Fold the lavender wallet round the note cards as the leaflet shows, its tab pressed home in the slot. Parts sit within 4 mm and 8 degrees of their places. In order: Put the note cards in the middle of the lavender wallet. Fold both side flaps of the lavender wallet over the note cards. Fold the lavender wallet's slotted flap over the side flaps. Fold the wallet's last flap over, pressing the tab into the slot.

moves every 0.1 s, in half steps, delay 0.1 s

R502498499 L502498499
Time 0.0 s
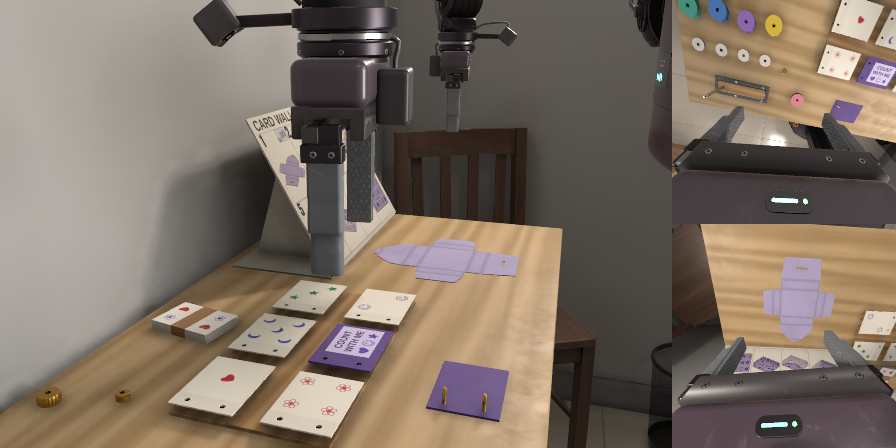C517 R549541536500600500478500402110e621451540 L496536359500600500522500598110e557447319

hold
L502498496500498500500
L502498489501496502500
L501496482502494503500
L502496476501492504500e511500492
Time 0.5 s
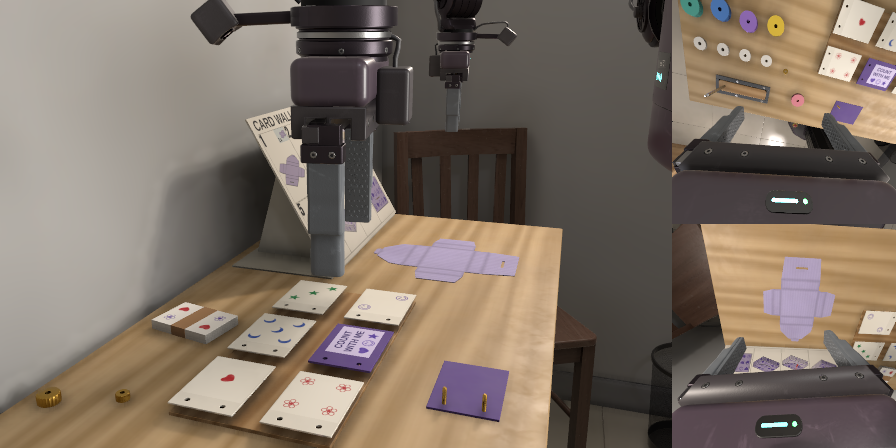C517 R549541536500600500478500402110e621450540 L495536358500600501520500598110e557447318

L501496472501490504500e514498492
L503496468502486503500e518504487
L503496465502484503500e519508483
L504498459504484505500e524510479
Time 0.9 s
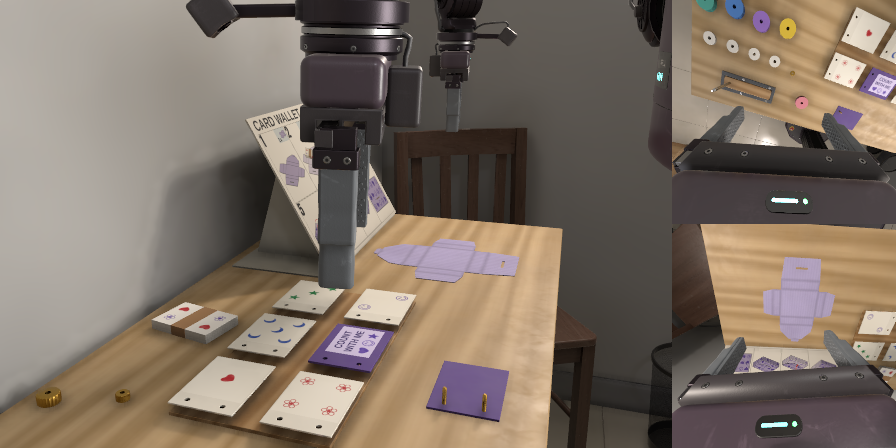C517 R549541536500600500478500402110e621450540 L495535351497600502511498599110e561448314

L506500458505482506500e527514477
L509502458506480505500e527518477
L511506459508480504500e527520477
L511510462508480504500e528526474
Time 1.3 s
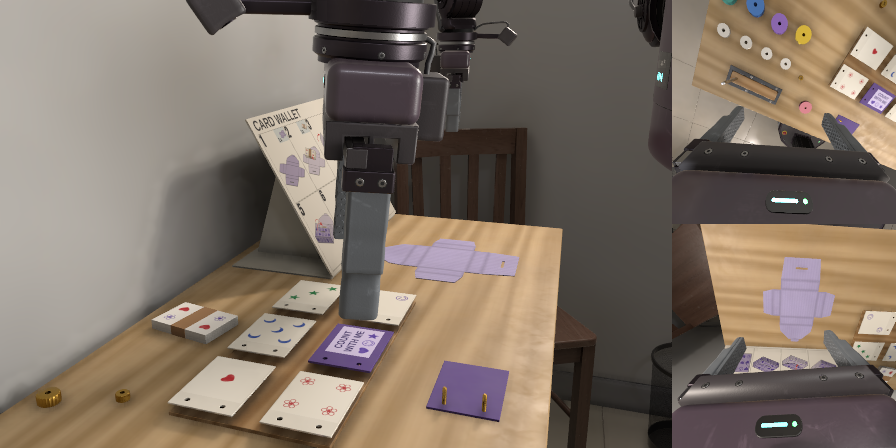C517 R549541536500600500478500402110e621450540 L496535342492600506497494600110e568452309

R503500500 L512516466510478503500e525532473
L515520471511480502500
L516524478511482502500
L515530486513482500500
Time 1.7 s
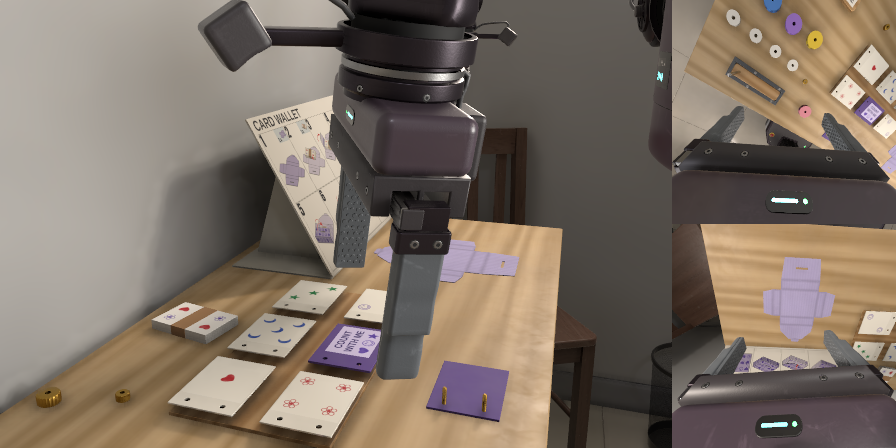C517 R549541536500600500478500402110e621450540 L499540335489599513482486597110e575459302

L513534498514482499500e511550479
L512536509514486499500e509556478
L509538518514488499500e504558482
L507538530513490498500e498558484
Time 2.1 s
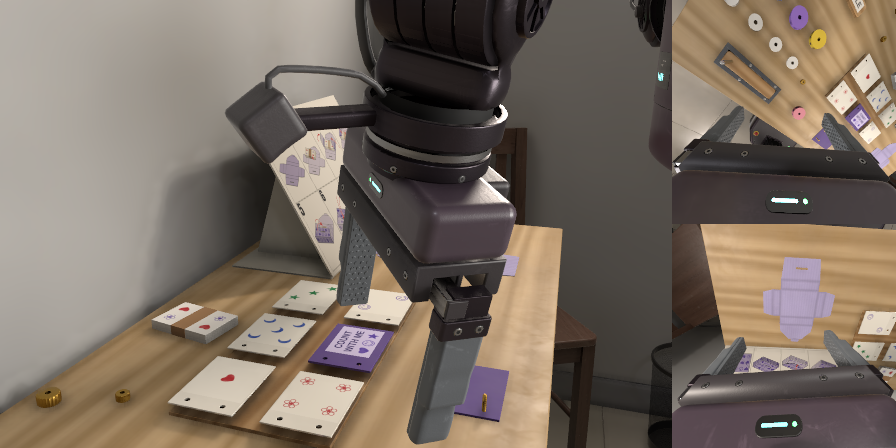C517 R549541536500600500478500402110e621451540 L501549336488596523469474591110e580473296

L507538540513494498500e486562491
L505536549513498498500e482558493
L501534557513500498500e475558497
L500530563510502497500e467552503
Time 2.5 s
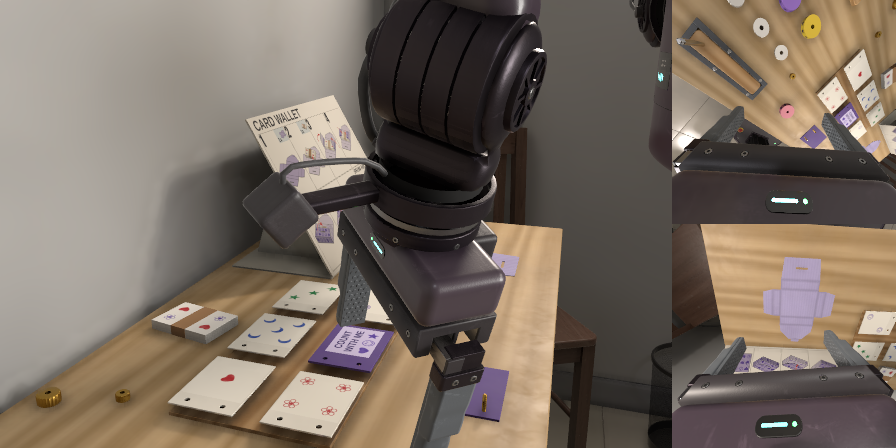C517 R549541536500600500478500402110e621451540 L501556345489594532466466588110e578482294

L496524568508506497500e459544506
L498522570506508498500e456540511
Re497498500 L498516570504510499500e452532514
L499510568502510499500e452524516
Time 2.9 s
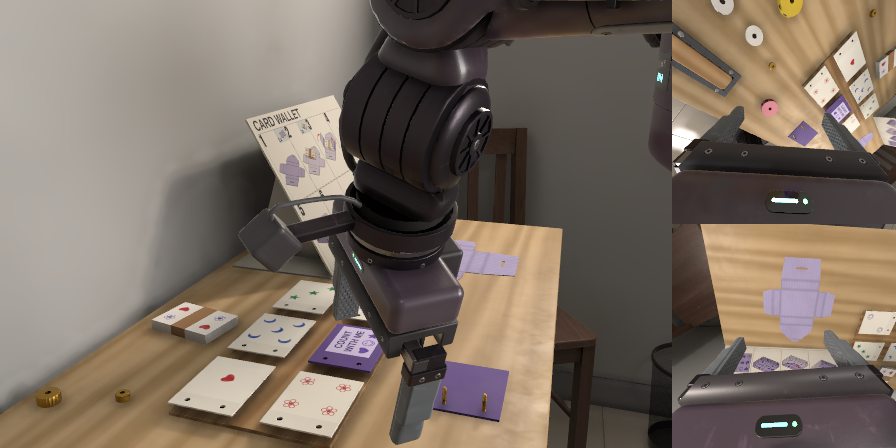C517 R549541536500600500478500402110e621451540 L500562360493592538469462587110e570492296

L498506567498512501500e445516520
L500506560494512502500e446508521
L497502552492512503500e447498523
L497498545491512504500e453490524
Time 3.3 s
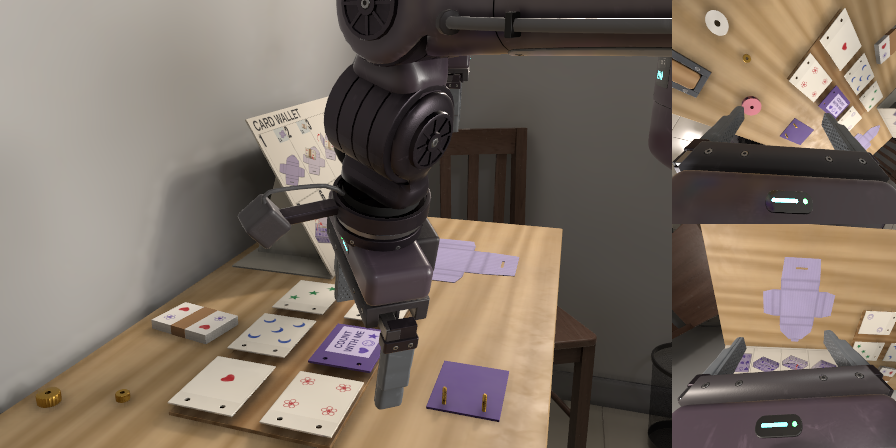C517 R549541536500600500478500402110e621450540 L500564374495593536477464591110e560495300

Re494500499 L498496537489512506500e454484525
Re494498499 L496494528488512507500e457480526
L494494522485510507500e458476527
L494494515485508507500e463470528
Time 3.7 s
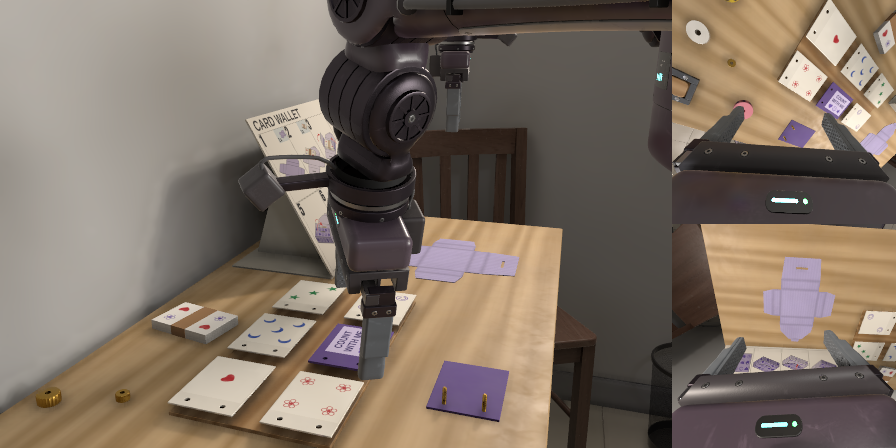C517 R549541536500600500478500402110e621450540 L498563381494596527487472595110e550492305

L490492507486508508500e471468525
L490490503484506509500e474470522
L490490497484504509500e479466521
L490488493486504508500e483464521
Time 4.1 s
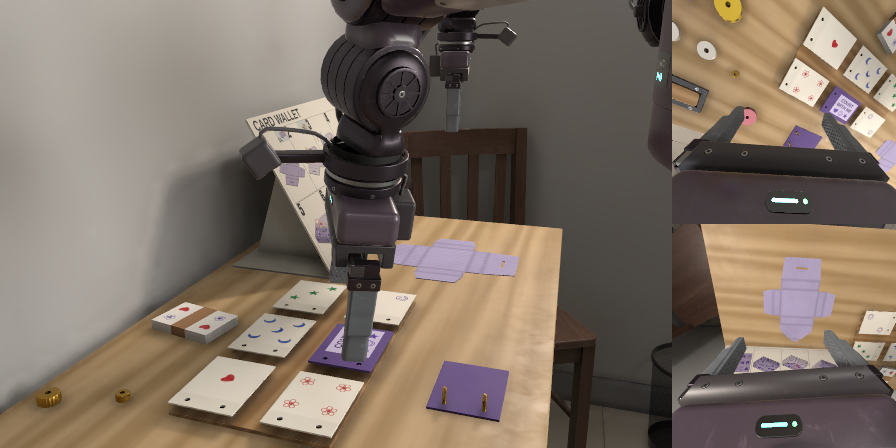C517 R549541536500600500478500402110e621450540 L496562383489598516493483598110e543485310

L487488490486504508500e485470519
L489488488486502508500e486472518
L490488487488502507500e491474514
L492490489490502507500e492476516
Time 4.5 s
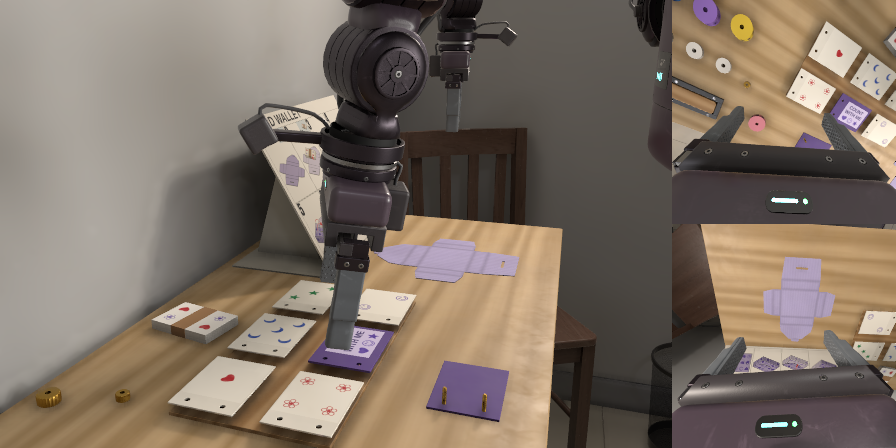C517 R549541536500600500478500402110e621450540 L493559381484598506496493600110e541478314

L493490490492500506500e494480512
L496492491494500505500e494484512
L497494492495500504500e496490508
L498496494e498494504
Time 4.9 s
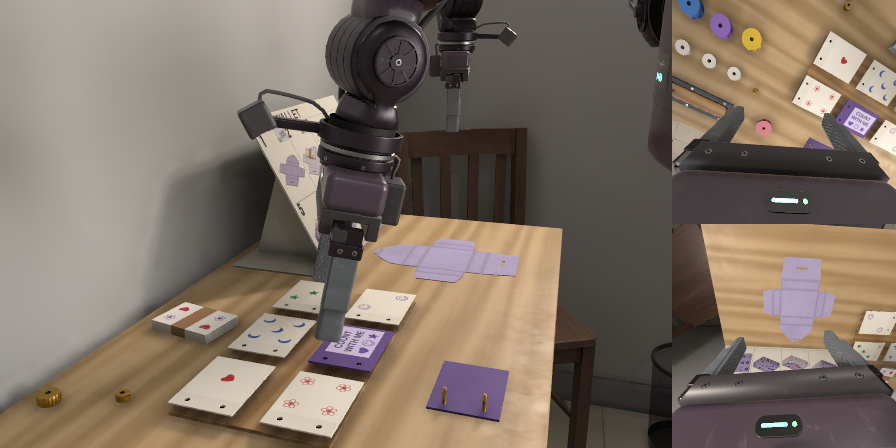C517 R549541536500600500478500402110e621450540 L491558379480598500497499600110e540474316

hold
L502498499
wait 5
L503498498
hold
hold
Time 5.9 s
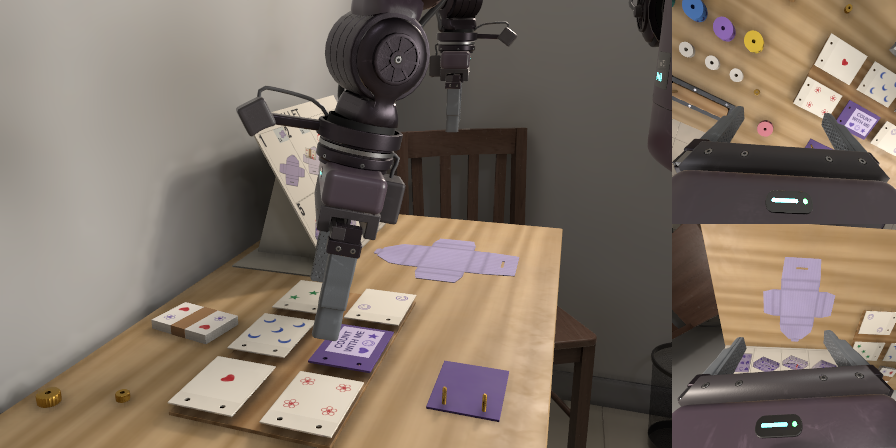C517 R549541536500600500478500402110e621450540 L491557379479598500497500600110e540473316

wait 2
R503500500498500501500
R505500504497500502500
R505502506495502504500
R506504508494502505500
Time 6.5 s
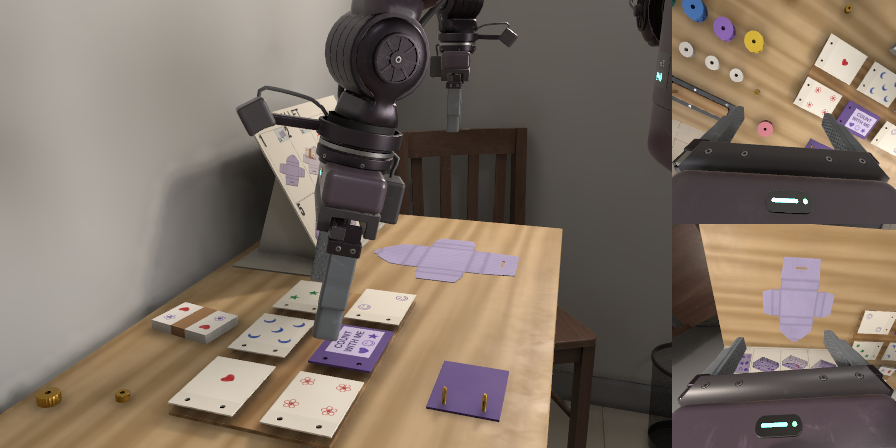C517 R549541537499600498478498403110e622451540 L491557378479598500497500600110e540473316

R507506510492500506500
R504510509489500508500
R505514506487498510500e521540517
R504518505487498510500e522546519
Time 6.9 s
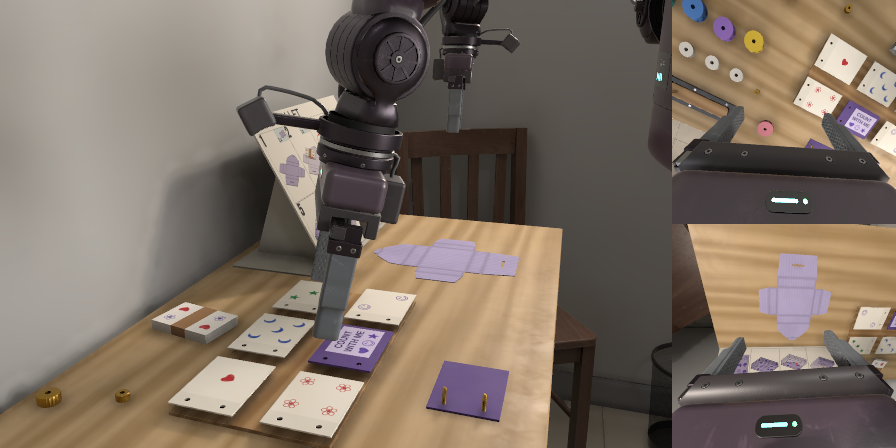C517 R550544539494599490478489403110e627456543 L491557378479598500497500600110e540473316

R500522500486496511500e519550518
R497526492481494512500e517558519
R492530483480490513500e512562519
R486534475481488515500e506568518
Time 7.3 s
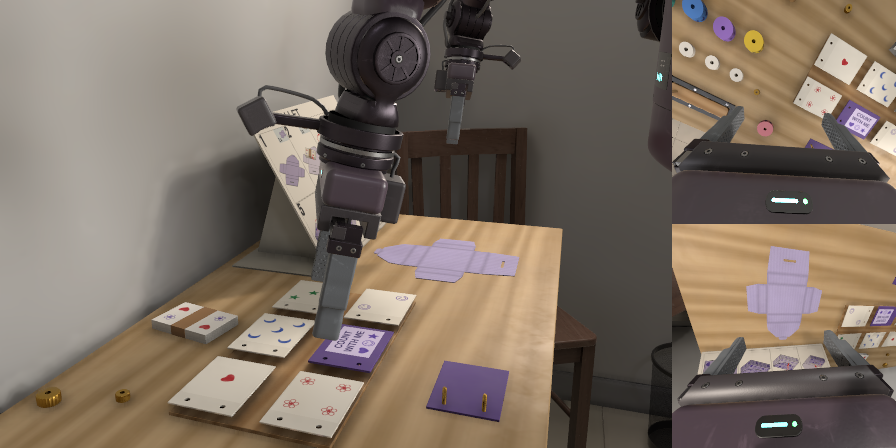C517 R549549538486596477483475405110e632468547 L491557379479598500497500600110e540473316

R479536466481484515500e496572518
R472538453479480516500e485576517 L503500498
R465538441479476516500e471582515
R458532431482472516500
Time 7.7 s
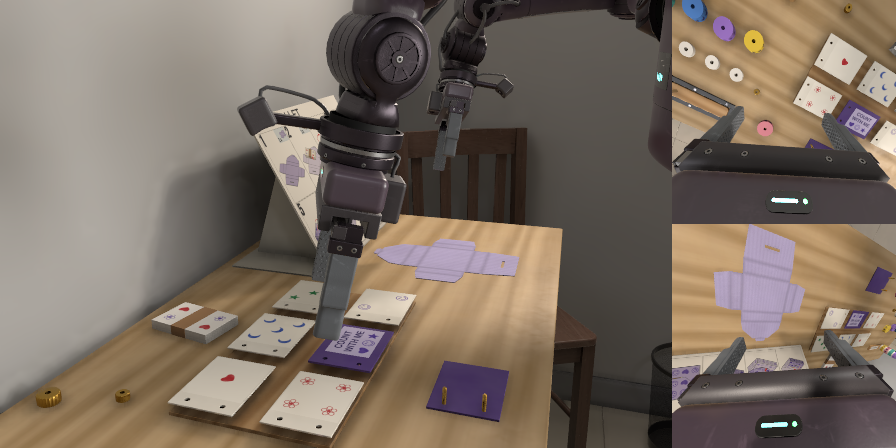C517 R543558530479589460500459409110e632483550 L491557379479598500497500600110e540473316

R455528421483468518500e452576509
R452524414486464518500e438566504
R449518406490460520500e426554501
R450512402493456520500e419542496
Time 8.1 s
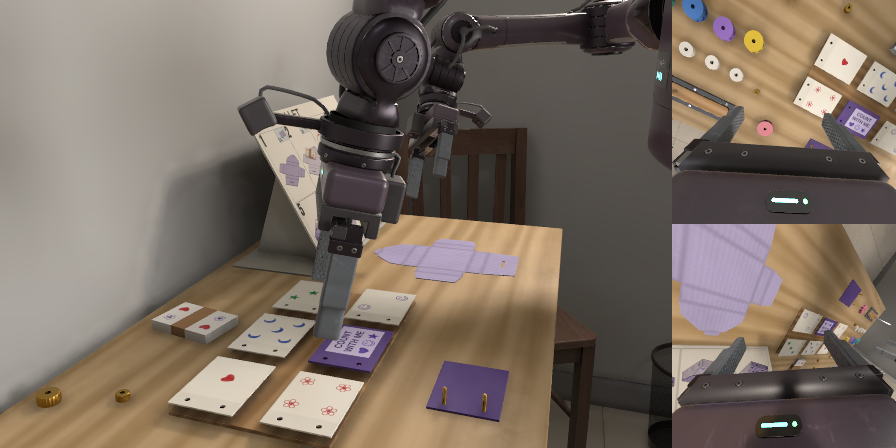C517 R532564512481581444530450418110e622499552 L491557379479598500497500600110e540473316

R454506400496454518500e410530491
R458502401501452517500e401518485 L502498499
R463500408505452519500e403506481
R466498415509452521500e405490477
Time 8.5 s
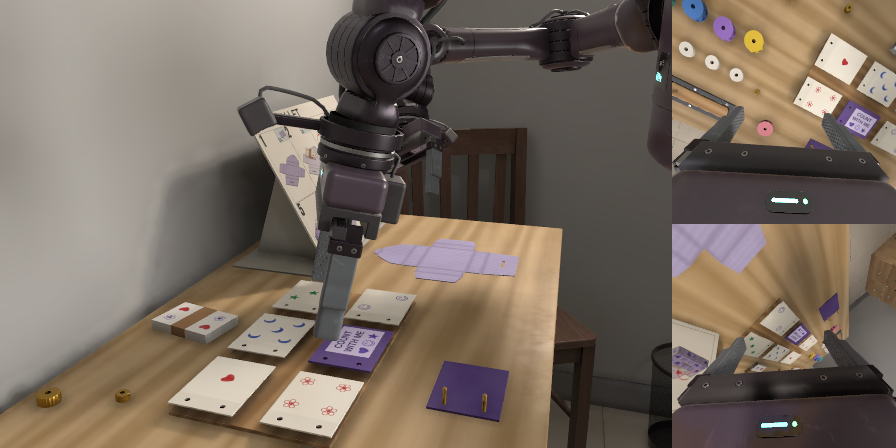C517 R522566490492578437563455437110e603505550 L491557379479598500497500600110e540473316

R471496426513452520500e408480472
R474496437516452518500e406468466
R477496450521454517500e414458463
R479494463523456517500e427450460
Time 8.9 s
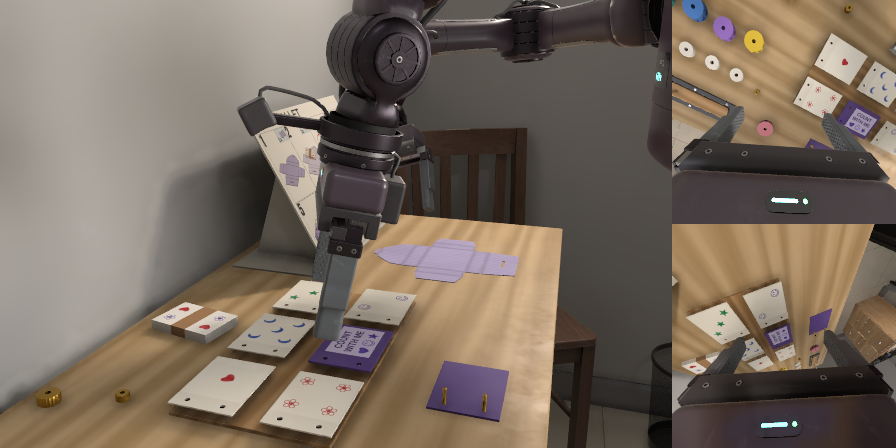C517 R515566475503584445588472462110e583501544 L491557378479598500497500600110e540473316

R480494477525458516500e433446458
R479492489525460516500e443440458
R479490499525464513500e449440453
R479488509527470512500e459444456
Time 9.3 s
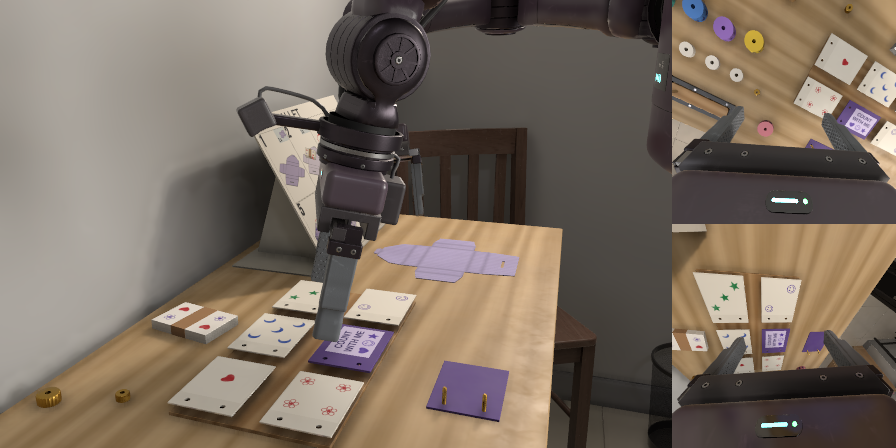C517 R509565470507593464599488489110e568489536 L491557378479598500497500600110e540473316

R479486516527472512500e466448458
R480484520526474511500e471452459
R480484523523480510500e478456461
R481482522520484507500e483460465
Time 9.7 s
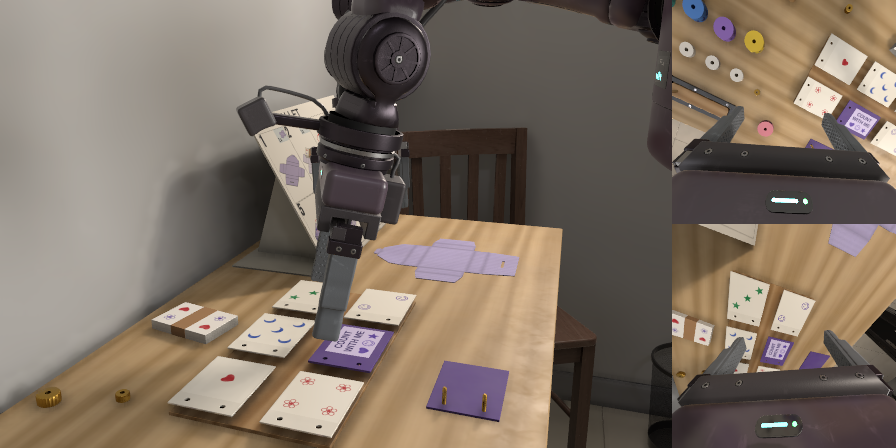C517 R504562474505599484600497508110e561477527 L491557378479598500497500600110e540473316

R484482522518486507500e487462467
R487484520515488506500e491472474
R492488516511492504500e493482480
R496492511507494502500
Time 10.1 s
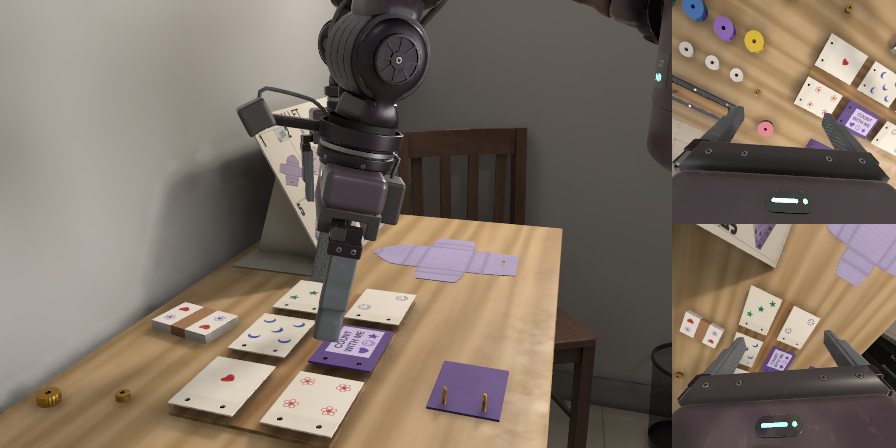C517 R500558478501600497598500518110e559468521 L491557378479598500497500600110e540473316

R499494506504498502500
hold
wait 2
R503500500
hold
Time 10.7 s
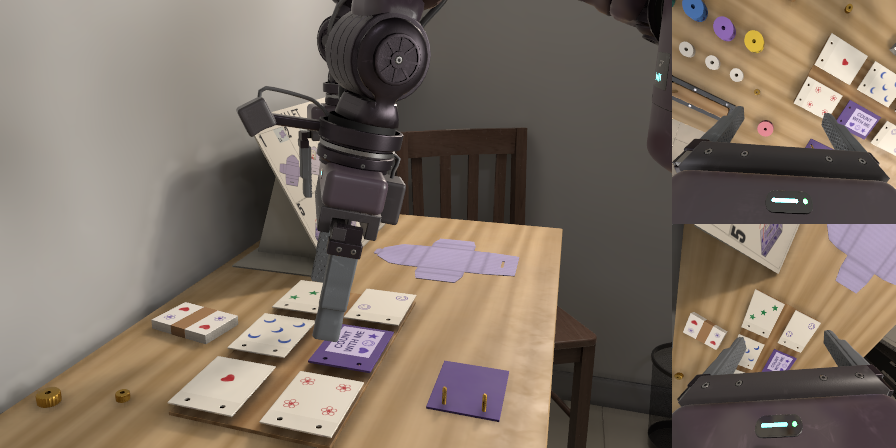C517 R500557479500600500598500520110e559467520 L491557378479598500497500600110e540473316

R506500501
hold
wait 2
B500499498
B498495490
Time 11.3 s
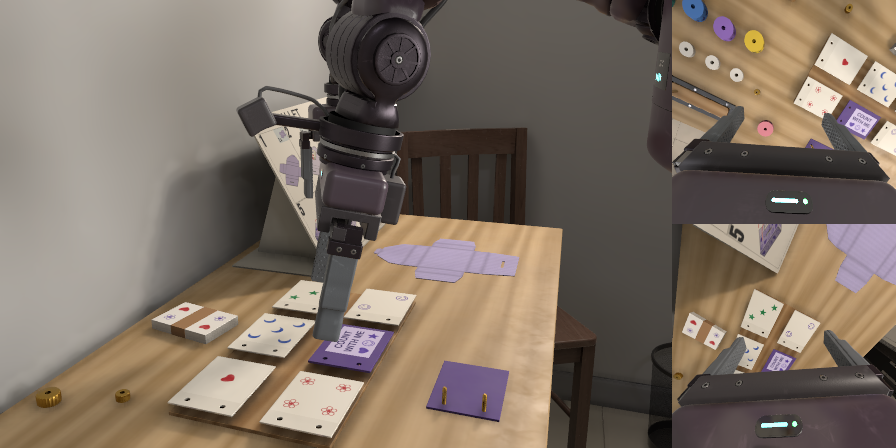C517 R500558479500600500598500520110e559467520 L491557378479598500497500600110e540473316

B496488476
R505498506 B493481462
B491475450
B489471441
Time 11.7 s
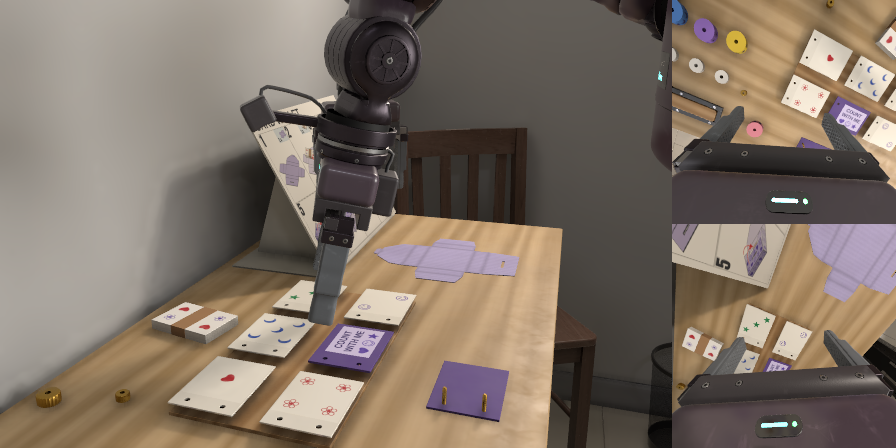C517 R507557491500600500599500513110e569467528 L491558390480598502504499600110e536473326

B488467434
B487466430
B486465429
B486466430
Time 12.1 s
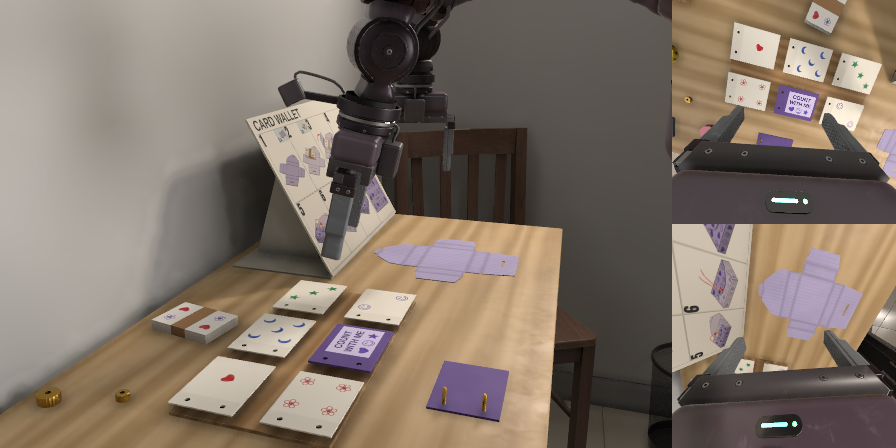C517 R532557525500600500600500493110e601467549 L497557430480598505523500597110e528473357

B487468434
B489472440
B491476450
L498500495500500500500 B494481462
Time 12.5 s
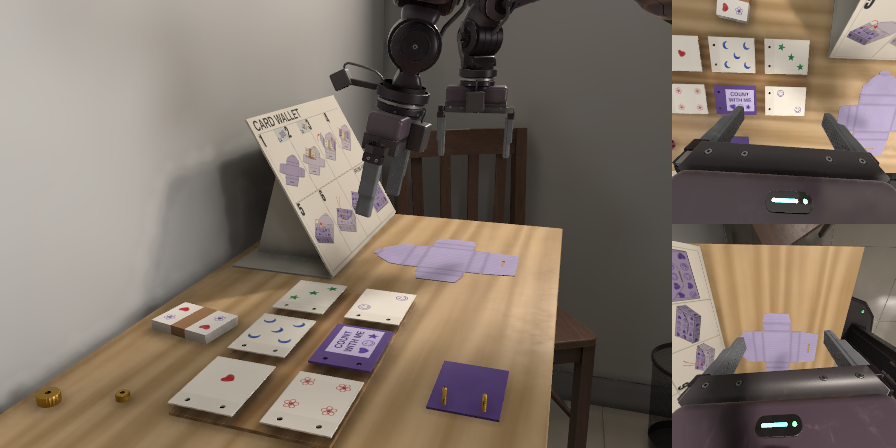C517 R566557554500600500596500473110e637467562 L512557468481598509543500590110e527473389

B496488475
B498495489
hold
hold
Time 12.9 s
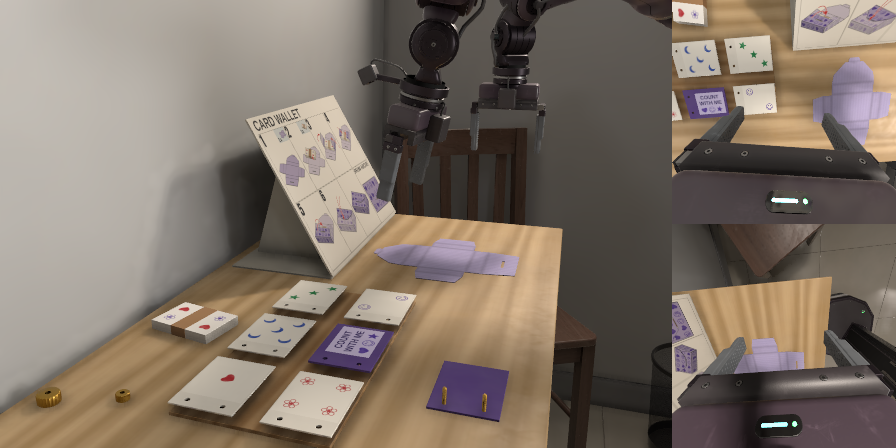C517 R581558563499600500594500465110e652467566 L520557482482598510550500586110e528473403

hold
L506498502
hold
hold
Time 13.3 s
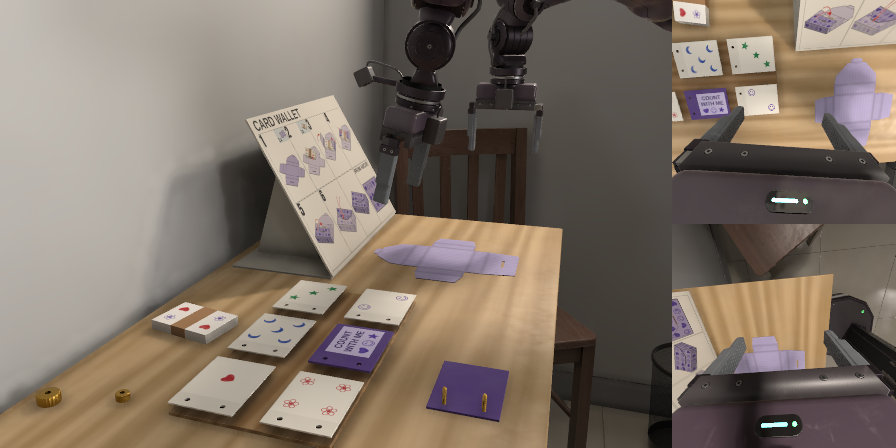C517 R579557562500600500594500465110e651467565 L518557481482598511550500587110e528473402

hold
hold
R491506490500500500488 L488502493500500500478
R477516481 L471506487
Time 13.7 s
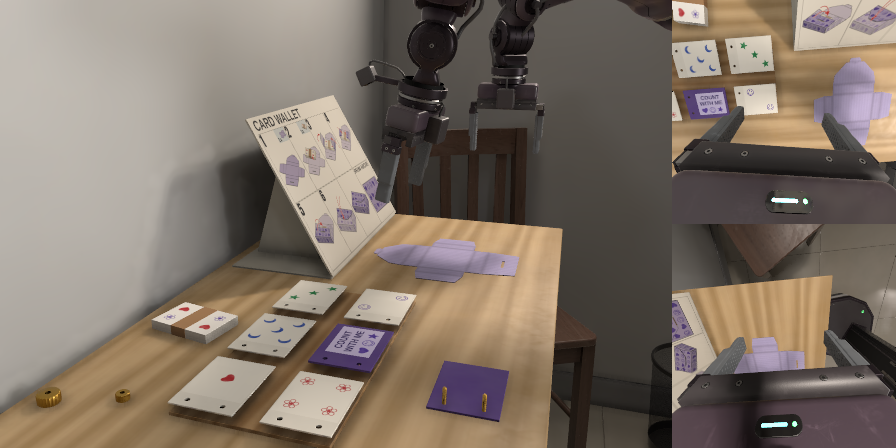C517 R580557562500600500594500465110e652467565 L519557481482598510550500587110e528473402

R456530464 L445514475
R436542448 L420520463
R424552437 L404524455
R420556435 L398524453e502514484
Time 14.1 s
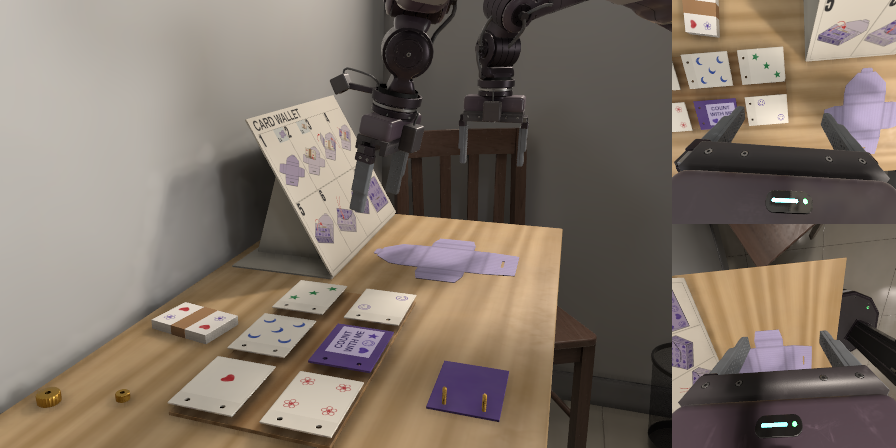C517 R570564555500600500594500465098e641471562 L507560476483598510550500587101e528477398

R430562443 L397522454e500508496
R446566456 L399522457e496504509
R473564475 L399522457e492516514
R494558493 L399520457
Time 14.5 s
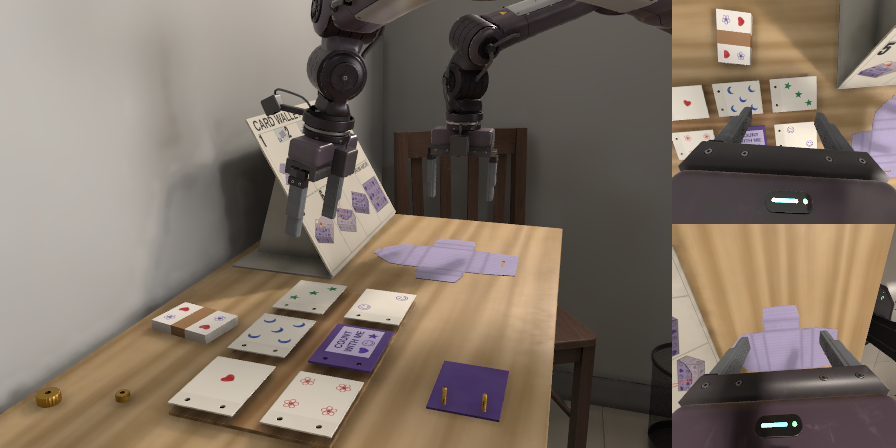C517 R554578542501600500594499465098e623481551 L483566466483598511550499587088e528479395

R502540501 L400524453
R504524500 L401524456
R504510500 L410532461
R504502500 L426544474
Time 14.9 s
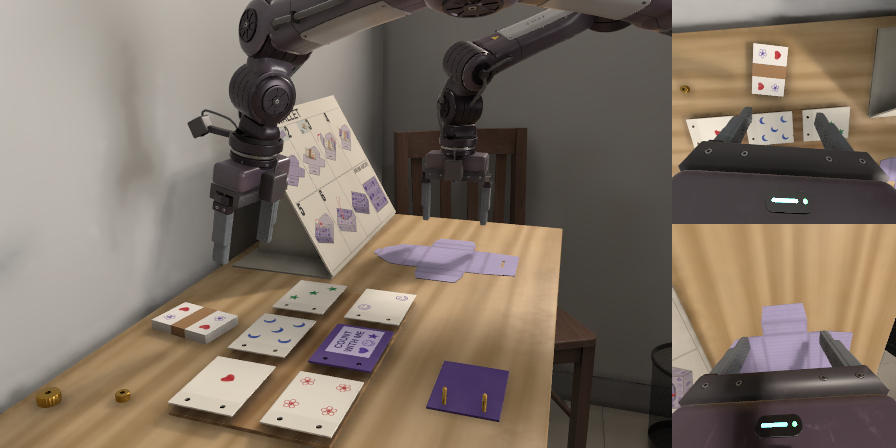C517 R553588542500600500594500465098e621487549 L460572456483598511550500586088e526483401

L455552489
L480552501
L496538505
L503522503
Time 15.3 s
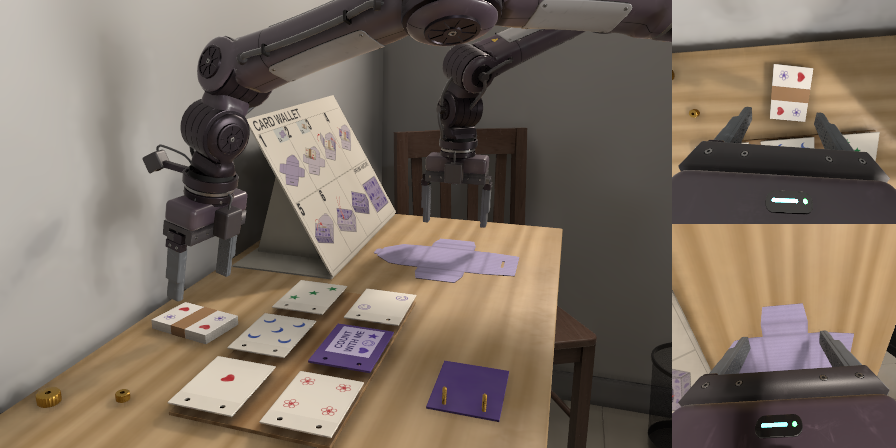C517 R553588542500600500594500465098e621487549 L448583452483598510550500587088e524489412

L504508501
hold
hold
hold
